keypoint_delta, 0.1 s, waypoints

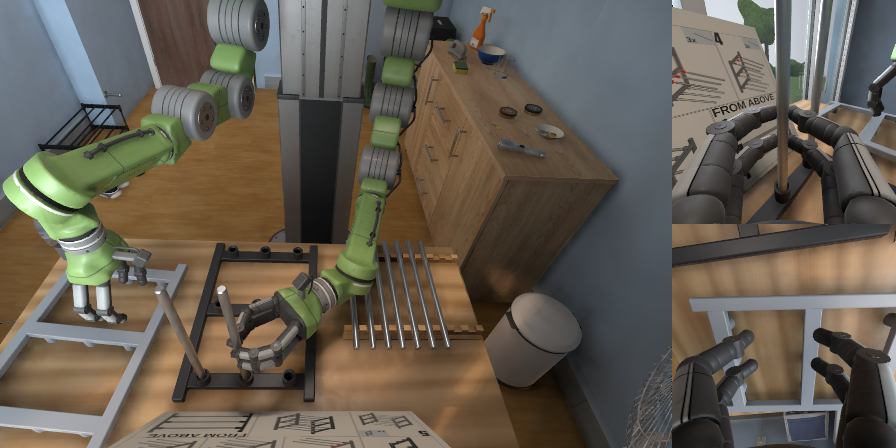R -353 569 364, 0 100 0, -7 0 -100, 61, tips 18 -39 147, 18 39 147, -18 39 147, -18 -39 147. L -117 544 257, -75 -1 -66, -66 2 75, 6, tips 18 9 146, 18 -13 146, -18 -12 146, -18 10 145. Base. Camera 666, 4 70 71, 100 -6 0

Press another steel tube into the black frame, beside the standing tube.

R500501498499500496500501505t500500500i500500500m500500500r500500500 L500518502504506495497507504t500474484i500535478m500536477r500466478 B500500500
